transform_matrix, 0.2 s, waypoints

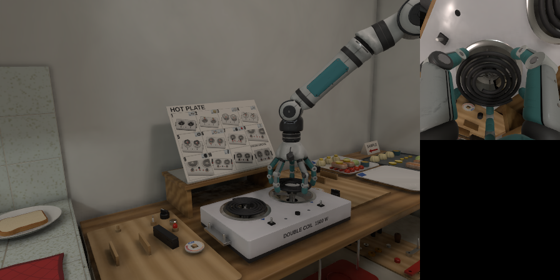R 521 327 113, 0 0 -100, 98 -19 0, 127, tips 0 -71 147, 67 -22 147, 43 58 147, -42 58 147, -68 -22 147. Base. Camera -158 1017 446, 86 -48 -18, -49 -87 -5
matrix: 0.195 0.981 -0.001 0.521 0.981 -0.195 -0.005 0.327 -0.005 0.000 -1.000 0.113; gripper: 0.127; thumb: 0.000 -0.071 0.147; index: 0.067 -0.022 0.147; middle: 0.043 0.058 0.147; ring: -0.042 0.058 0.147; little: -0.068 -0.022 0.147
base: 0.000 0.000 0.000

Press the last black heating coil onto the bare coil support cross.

matrix: 0.194 0.981 -0.002 0.521 0.981 -0.194 -0.001 0.327 -0.002 -0.002 -1.000 0.110; gripper: 0.112; thumb: 0.000 -0.049 0.146; index: 0.033 -0.011 0.144; middle: 0.018 0.030 0.144; ring: -0.019 0.029 0.144; little: -0.033 -0.009 0.144
